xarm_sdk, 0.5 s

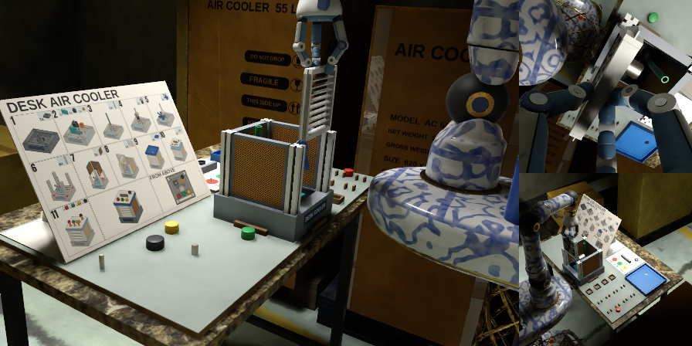R 345 137 352, -10 2 -100, 100 0 -10, 10, tips 0 -21 147, 9 5 143, -5 5 144. Base. Camera -36 998 437, 48 -82 -32, -85 -52 6
arm.set_servo_cartesian([345.5, 136.6, 351.5, -174.4, -0.9, 89.6])
arm.set_gripper_position(59)
arm.move_thumb(0.0, -21.3, 146.5)
arm.move_index(9.0, 4.7, 142.9)
arm.move_middle(-5.5, 4.9, 144.1)
base.move(0.0, 0.0, 0.0)

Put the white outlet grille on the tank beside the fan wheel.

arm.set_servo_cartesian([345.5, 135.5, 339.7, -175.0, -1.7, 88.9])
arm.set_gripper_position(0)
arm.move_thumb(0.0, -3.1, 137.5)
arm.move_index(8.7, -3.2, 140.8)
arm.move_middle(-2.5, -9.1, 138.1)
